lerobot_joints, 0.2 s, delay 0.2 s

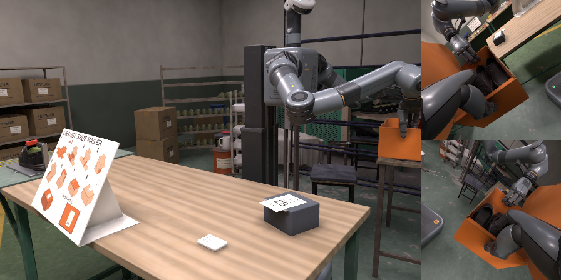R joints 32 53 -23 111 93 -84 -45, 511 -160 993, 0 1 -100, -2 100 1, 4, tips 17 36 123, 24 56 125, 6 57 124, -13 56 122. L joints 33 39 -25 112 80 -87 -37, 512 84 989, 0 -1 -100, 0 100 -1, 4, tips 17 -36 123, 24 -56 124, 6 -56 125, -13 -57 121. Torso joints 696. Base. Camera 577 -1496 1239, -54 82 -21, 84 54 -4
{"right_j1.pos": 31.6, "right_j2.pos": 53.2, "right_j3.pos": -23.0, "right_j4.pos": 111.2, "right_j5.pos": 93.1, "right_j6.pos": -84.0, "right_j7.pos": -44.9, "right_grip.pos": 4, "right_thumb_x.pos": 17.0, "right_thumb_y.pos": 36.1, "right_thumb_z.pos": 123.2, "right_index_x.pos": 24.3, "right_index_y.pos": 56.3, "right_index_z.pos": 125.1, "right_middle_x.pos": 5.6, "right_middle_y.pos": 56.8, "right_middle_z.pos": 124.3, "right_ring_x.pos": -13.4, "right_ring_y.pos": 56.0, "right_ring_z.pos": 121.5, "left_j1.pos": 33.1, "left_j2.pos": 38.9, "left_j3.pos": -25.0, "left_j4.pos": 111.7, "left_j5.pos": 79.7, "left_j6.pos": -87.2, "left_j7.pos": -36.7, "left_grip.pos": 4, "left_thumb_x.pos": 16.9, "left_thumb_y.pos": -35.9, "left_thumb_z.pos": 123.0, "left_index_x.pos": 24.3, "left_index_y.pos": -56.0, "left_index_z.pos": 124.5, "left_middle_x.pos": 5.6, "left_middle_y.pos": -56.4, "left_middle_z.pos": 125.0, "left_ring_x.pos": -13.5, "left_ring_y.pos": -56.9, "left_ring_z.pos": 121.0, "t1.pos": 696.1, "forward.pos": 0.0, "left.pos": 0.0, "turn_left.pos": 0.0}

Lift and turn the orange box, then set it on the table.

{"right_j1.pos": 31.3, "right_j2.pos": 53.5, "right_j3.pos": -22.7, "right_j4.pos": 111.6, "right_j5.pos": 93.0, "right_j6.pos": -84.0, "right_j7.pos": -44.7, "right_grip.pos": 0, "right_thumb_x.pos": 21.0, "right_thumb_y.pos": 61.1, "right_thumb_z.pos": 113.2, "right_index_x.pos": 22.3, "right_index_y.pos": 36.3, "right_index_z.pos": 116.1, "right_middle_x.pos": 5.6, "right_middle_y.pos": 50.8, "right_middle_z.pos": 122.3, "right_ring_x.pos": -13.4, "right_ring_y.pos": 49.3, "right_ring_z.pos": 118.8, "left_j1.pos": 32.9, "left_j2.pos": 39.1, "left_j3.pos": -24.9, "left_j4.pos": 112.0, "left_j5.pos": 79.5, "left_j6.pos": -87.2, "left_j7.pos": -36.3, "left_grip.pos": 0, "left_thumb_x.pos": 20.9, "left_thumb_y.pos": -61.6, "left_thumb_z.pos": 112.0, "left_index_x.pos": 23.3, "left_index_y.pos": -40.8, "left_index_z.pos": 117.7, "left_middle_x.pos": 5.6, "left_middle_y.pos": -44.0, "left_middle_z.pos": 119.0, "left_ring_x.pos": -13.5, "left_ring_y.pos": -52.1, "left_ring_z.pos": 119.2, "t1.pos": 696.3, "forward.pos": -0.8, "left.pos": 0.0, "turn_left.pos": -3.8}
